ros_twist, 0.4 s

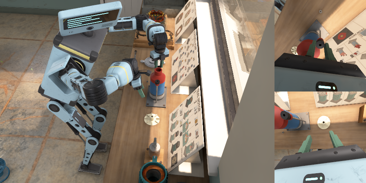R 444 -183 226, 33 8 -94, 18 -98 -2, 60. L 518 85 207, 0 0 -100, 83 56 0, 28. Base. Camera 581 -1389 1360, -10 72 -68, 99 13 0

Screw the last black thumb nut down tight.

right_twist: {linear: {x: 0.000, y: 0.000, z: 0.000}, angular: {x: 0.00, y: 0.00, z: 0.00}}
right_gripper: {position: 0.060}
left_twist: {linear: {x: 0.000, y: 0.000, z: 0.001}, angular: {x: 0.00, y: 0.00, z: 2.11}}
left_gripper: {position: 0.043}
cmd_vel: {linear: {x: 0.000, y: 0.000}, angular: {z: 0.000}}
